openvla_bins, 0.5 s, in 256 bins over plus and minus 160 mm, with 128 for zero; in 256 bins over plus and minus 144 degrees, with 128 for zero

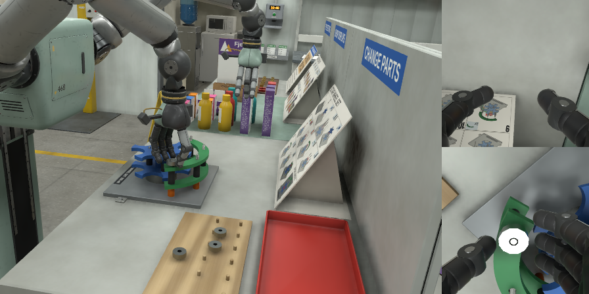R -122 27 1027, -6 94 34, -72 -28 64, 36, tips 0 -27 145, 23 25 147, 0 26 147, -23 26 147. L 90 -186 1366, -6 94 33, 16 -31 94, 41, tips 0 30 145, 23 -102 129, 0 -28 146, -23 -100 131. Base. Camera 495, 6 -94 -34

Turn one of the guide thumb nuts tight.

125 127 130 131 78 109 72 128 128 128 128 128 128 128 128 128 128 128 128 128 128 128 128 128 128 83 128 128 128 128 128 128 128 128 128 128 128 128 128 128 128
